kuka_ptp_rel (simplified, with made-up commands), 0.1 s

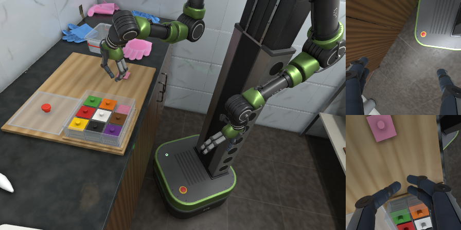R joints -21 -2 112 -33 -92 -121, 458 -135 965, -4 4 -100, -71 70 6, 11, tips 0 -13 144, 12 15 146, -12 14 146. L joints 2 -50 111 -1 -80 -2, 121 222 787, 38 0 -93, -93 0 -38, 126, tips 0 75 145, 12 -74 147, -12 -74 147. Torso joints 745. Base. Camera 597 633 1537, -35 -61 -71, -91 39 12

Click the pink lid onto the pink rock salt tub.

R: PTP_REL {A1 3.46, A2 -2.26, A3 1.02, A4 2.42, A5 3.08, A6 -4.19}
R: GRIP(16.8)
L: PTP_REL {A1 -0.09, A2 0.00, A3 0.00, A4 0.03, A5 0.00, A6 0.08}
